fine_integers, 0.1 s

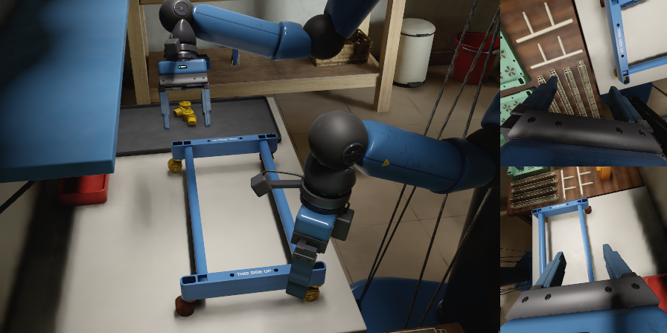R 617 -176 249, 13 63 -77, 98 -21 0, 70. L 551 240 211, 12 -4 -99, -64 -77 -4, 94. Base. Camera 841 773 801, -29 -77 -56, -94 35 0
61738,-17583,24876,-20267,-16382,-7369,7000,55051,23976,21061,-29455,10717,-2039,9400,0,0,0

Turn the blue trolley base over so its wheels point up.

61672,-17550,24037,-20265,-16385,-7373,7000,54982,24009,20226,-29453,10716,-2047,9400,20,-11,0
